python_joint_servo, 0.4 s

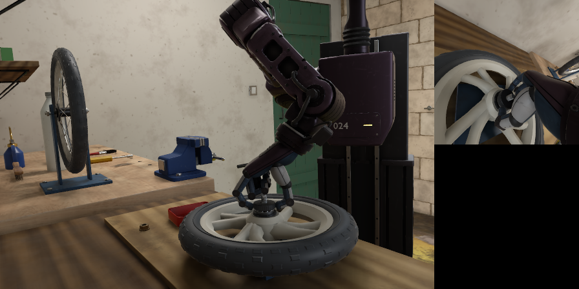R joints 120 6 -140 98 98 -76 148, 501 -93 89, 0 0 -100, 32 -95 0, 22, tips 13 15 91, 14 63 92, 5 38 52, -9 36 47, -18 35 43. Torso joints 637. Base. Camera 1036 119 278, -87 -48 -12, -48 88 -6
arm.servo_j([2.101, 0.105, -2.437, 1.714, 1.715, -1.329, 2.591])
arm.gripper.move(0.022)
arm.move_thumb(0.013, 0.015, 0.091)
arm.move_index(0.014, 0.063, 0.092)
arm.move_middle(0.005, 0.038, 0.052)
arm.move_ring(-0.009, 0.036, 0.047)
arm.move_little(-0.018, 0.035, 0.043)
torso.move(0.637)
base.move(0.000, 0.000, 0.000)

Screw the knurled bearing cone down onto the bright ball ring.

arm.servo_j([2.097, 0.385, -2.358, 2.024, 1.137, -1.142, 2.156])
arm.gripper.move(0.026)
arm.move_thumb(0.012, 0.012, 0.091)
arm.move_index(0.014, 0.065, 0.091)
arm.move_middle(0.005, 0.037, 0.056)
arm.move_ring(-0.009, 0.035, 0.050)
arm.move_little(-0.018, 0.035, 0.045)
torso.move(0.635)
